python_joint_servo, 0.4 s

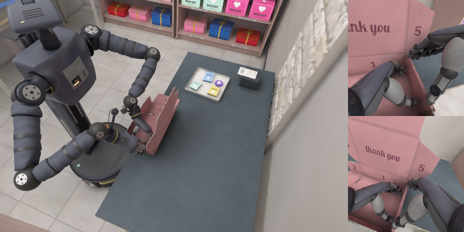R joints 40 54 -48 126 44 -68 71, 487 -140 90, 0 42 -91, 100 -3 -1, 96, tips 18 -15 122, 23 106 124, 4 106 125, -13 107 122, -28 105 102. L joints 72 21 -102 108 17 -53 131, 485 -115 31, 1 -66 -75, -100 -4 3, 78, tips 15 -1 124, 21 -94 125, 4 -93 125, -11 -96 121, -27 -95 107. Torso joints 640. Base. Camera 834 -561 987, -21 57 -80, 93 36 1
right.servo_j([0.704, 0.939, -0.840, 2.207, 0.774, -1.183, 1.244])
right.gripper.move(0.096)
right.move_thumb(0.018, -0.015, 0.122)
right.move_index(0.023, 0.106, 0.124)
right.move_middle(0.004, 0.106, 0.125)
right.move_ring(-0.013, 0.107, 0.122)
right.move_little(-0.028, 0.105, 0.102)
left.servo_j([1.255, 0.360, -1.778, 1.880, 0.301, -0.922, 2.286])
left.gripper.move(0.078)
left.move_thumb(0.015, -0.001, 0.124)
left.move_index(0.021, -0.094, 0.125)
left.move_middle(0.004, -0.093, 0.125)
left.move_ring(-0.011, -0.096, 0.121)
left.move_little(-0.027, -0.095, 0.107)
torso.move(0.640)
base.move(0.000, 0.000, 0.000)

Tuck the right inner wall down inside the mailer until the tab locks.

right.servo_j([0.687, 0.923, -0.859, 2.186, 0.748, -1.182, 1.247])
right.gripper.move(0.091)
right.move_thumb(0.013, -0.010, 0.123)
right.move_index(0.019, 0.105, 0.124)
left.servo_j([1.214, 0.389, -1.758, 1.877, 0.252, -0.864, 2.314])
left.gripper.move(0.079)
left.move_thumb(0.015, 0.000, 0.124)
left.move_index(0.021, -0.093, 0.125)
left.move_middle(0.004, -0.094, 0.125)
left.move_ring(-0.012, -0.095, 0.122)
left.move_little(-0.027, -0.096, 0.107)
torso.move(0.639)
